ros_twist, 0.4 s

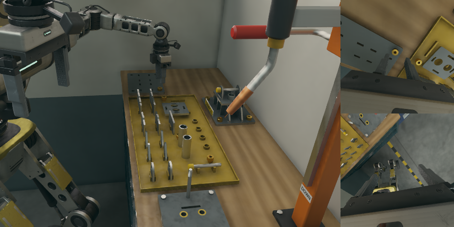R 349 -257 396, 0 0 -100, 0 -100 0, 110. L 306 576 71, 1 0 -100, 64 -77 0, 42. Base. Camera 683 -681 653, -22 84 -50, 96 27 4

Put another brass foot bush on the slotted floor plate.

right_twist: {linear: {x: 0.000, y: 0.000, z: 0.000}, angular: {x: 0.00, y: 0.00, z: 0.00}}
right_gripper: {position: 0.110}
left_twist: {linear: {x: 0.102, y: -0.198, z: 0.044}, angular: {x: 0.00, y: 0.01, z: 0.68}}
left_gripper: {position: 0.042}
cmd_vel: {linear: {x: 0.000, y: 0.000}, angular: {z: 0.000}}
